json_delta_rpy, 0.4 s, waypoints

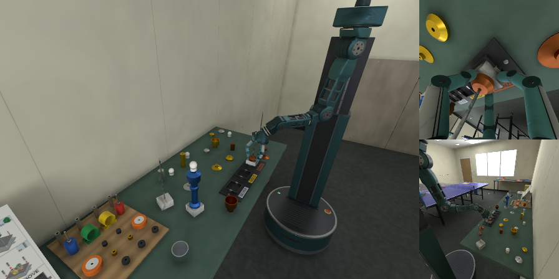R 399 -307 51, 37 -7 -93, -25 95 -17, 48, tips 0 -35 153, 23 14 151, -29 17 152. Base. Camera 1383 0 697, -75 -47 -47, -54 84 1

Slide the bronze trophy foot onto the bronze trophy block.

{"arm": {"position": {"x": -0.1, "y": 0.0, "z": -0.5}, "rotation": {"roll": 0.1, "pitch": 0.0, "yaw": 0.0}, "grip": 0.34, "thumb": {"thumb_x": 0.0, "thumb_y": -1.7, "thumb_z": 0.0}, "index": {"index_x": 1.5, "index_y": 0.5, "index_z": 0.0}, "middle": {"middle_x": -1.3, "middle_y": 0.7, "middle_z": 0.2}}, "base": {"forward": -0.8, "left": 0.0, "turn_left": 0.0}}
